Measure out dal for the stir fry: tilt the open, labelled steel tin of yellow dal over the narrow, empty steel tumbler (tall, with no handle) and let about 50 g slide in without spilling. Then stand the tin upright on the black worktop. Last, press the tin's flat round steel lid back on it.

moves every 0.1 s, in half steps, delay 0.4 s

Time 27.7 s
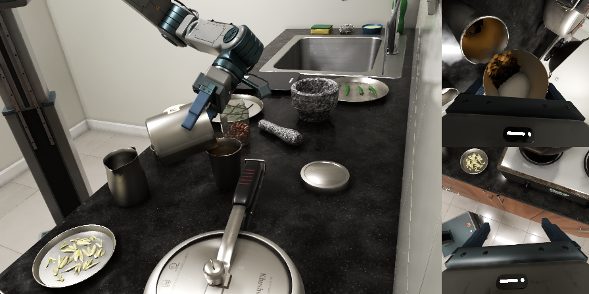C530 R332563315551586496498496400110e280551398 L475581402448561440502431428099e463551516

L484482499508500463500
L487482499508500463500
L488482501509500464500
L491484501508500470500
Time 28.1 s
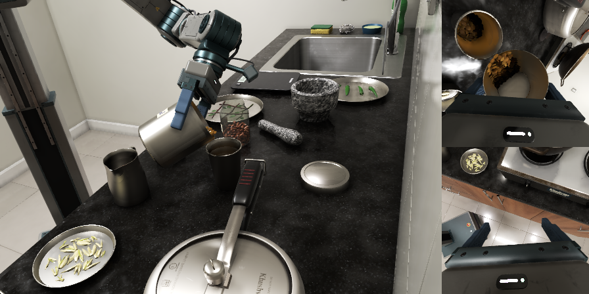C530 R332563316552586495498496400110e280551398 L473579401464575444486437424099e462551516

L493486500506500477500
hold
hold
L498496501499500498500
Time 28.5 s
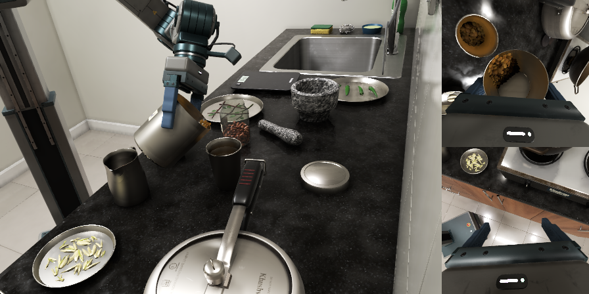C530 R332563316552586495498496400110e280551398 L472577401481584449473445421099e459554514

hold
hold
hold
L497494502
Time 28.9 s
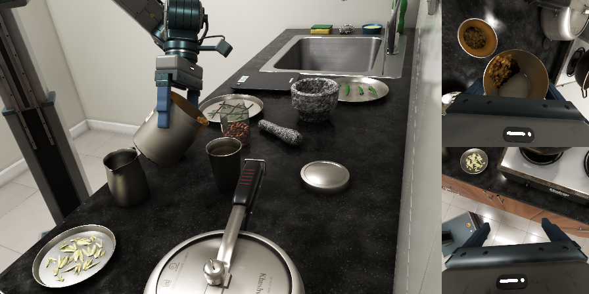C530 R332563316552586496498496400110e280551398 L471576401486585449470448420099e457555513

hold
L496490498502500496500
L496480491502502489500
L492468479503504480500
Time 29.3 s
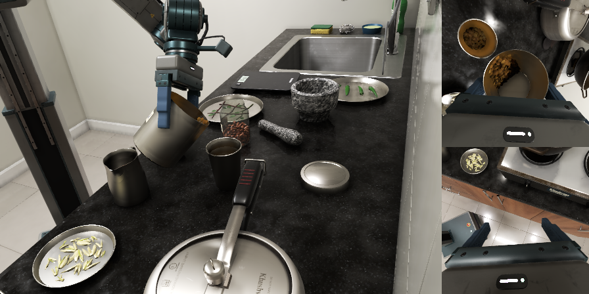C530 R332563316552586495498496400110e280551398 L471577401487585449470448420099e457556513

L489454466504506470500
L486454456505508462500
L484462450504510458500
L483480448506510457500
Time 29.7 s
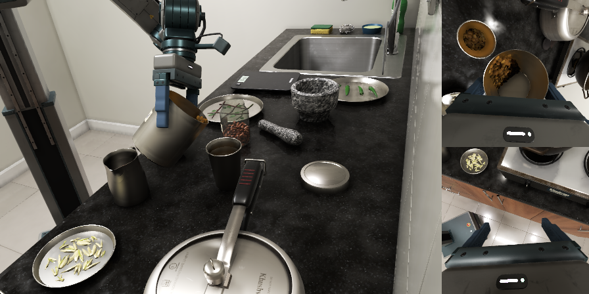C530 R332563316551586495498496400110e280551398 L471575399491586450467450420099e456557510

L483492448506510457500
L483508448506510457500
L486520449506510457500
L486538449505510455500
